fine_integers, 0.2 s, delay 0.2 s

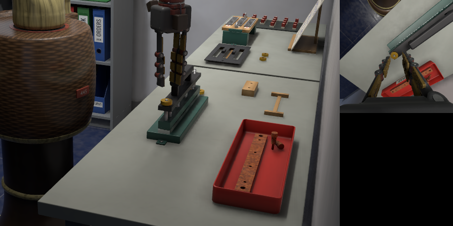R 578 -129 168, 1 0 -100, 38 92 0, 37. Base. Camera 1203 -1258 574, -45 82 -36, 87 49 5
57753,-12946,16806,6098,30678,10,3691,0,0,0

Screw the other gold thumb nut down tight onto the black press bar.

55698,-4107,17728,-7890,30337,-12,3637,1,-11,-1
